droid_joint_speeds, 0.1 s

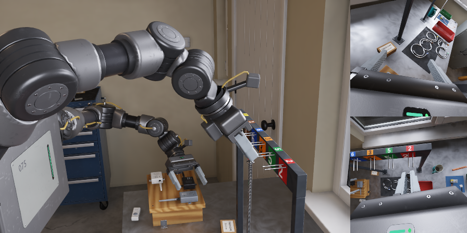R joints 141 13 -121 84 -54 25 -32, 643 -99 1355, 51 18 -84, 33 -94 0, 10. L joints 18 78 -31 94 -40 31 -123, 491 445 990, 44 -72 -54, -79 -60 15, 110. Torso joints 809. Camera 562 -807 1667, -9 95 -31, 100 8 -5

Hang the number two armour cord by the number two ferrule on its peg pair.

[0.00, 0.02, 0.00, 0.01, 0.00, -0.01, -0.01, 1.00, -0.02, 0.01, 0.01, 0.03, 0.02, -0.01, 0.02, 0.00, 0.000]
